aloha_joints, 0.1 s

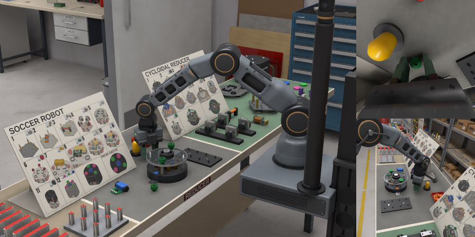R joints -21 46 83 0 51 57, 555 193 22, -1 0 -100, -58 -81 1, 34. Torso joints 490. Base. Camera -544 1677 899, 51 -78 -37, -84 -54 -2
[-0.370, 0.802, 1.457, 0.004, 0.892, 0.987, 0.36, 0.490, 0.000, 0.000, 0.000]

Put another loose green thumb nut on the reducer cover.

[-0.370, 0.802, 1.457, 0.004, 0.892, 0.987, 0.19, 0.490, 0.000, 0.000, 0.000]
